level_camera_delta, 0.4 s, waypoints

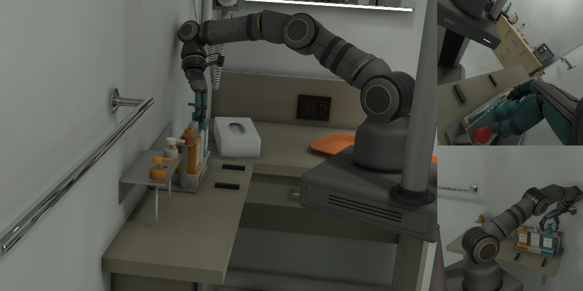R -28 429 1606, 0 100 0, 13 0 -99, 50, tips 13 8 105, 18 70 105, 3 71 105. Base. Camera 571, 2 30 95, 100 -5 0

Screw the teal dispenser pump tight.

R500500500500500500486t500507500i500492500m500492500 B500500500
